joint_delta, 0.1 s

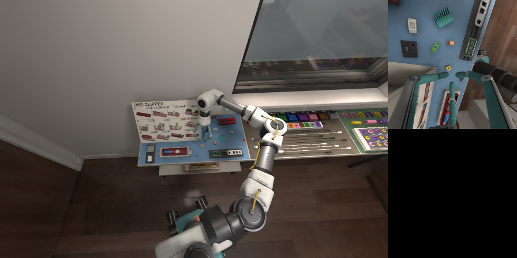R joints 91 56 -92 87 -76 96 68, 494 -254 86, -29 14 -95, -76 57 31, 21, tips 0 -18 199, 14 8 199, -15 8 199. Torso joints 303. Base. Head -22 60. Camera 104 -34 1008, 46 -19 -87, -38 -92 0

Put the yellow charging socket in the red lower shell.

R431574539473593439304504t500498501i502502501m499501500 B500500500
